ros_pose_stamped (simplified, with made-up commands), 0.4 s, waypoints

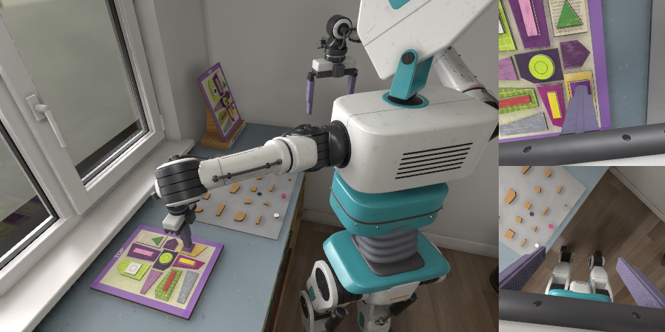R 370 40 1151, 0 0 -100, 0 -100 0, 128. L 190 589 799, 0 0 -100, 87 -49 0, 0. Base. Camera -491 485 1590, 80 -14 -59, -21 -98 -4
right_pose: {position: {x: 0.3703, y: 0.0402, z: 1.1513}, orientation: {x: -1.000, y: 0.001, z: 0.000, w: 0.001}}
right_gripper: {position: 0.1280}
left_pose: {position: {x: 0.1898, y: 0.5887, z: 0.7986}, orientation: {x: 0.862, y: 0.507, z: 0.000, w: 0.001}}
left_gripper: {position: 0.0000}
base: {forward: 0.0000, left: 0.0000, turn_left: 0.000}

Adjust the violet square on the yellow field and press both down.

right_pose: {position: {x: 0.3704, y: 0.0402, z: 1.1512}, orientation: {x: -1.000, y: 0.001, z: 0.000, w: 0.001}}
left_pose: {position: {x: 0.1902, y: 0.5886, z: 0.7859}, orientation: {x: 0.862, y: 0.507, z: 0.000, w: 0.001}}
left_gripper: {position: 0.0001}
base: {forward: 0.0000, left: -0.0001, turn_left: 0.000}
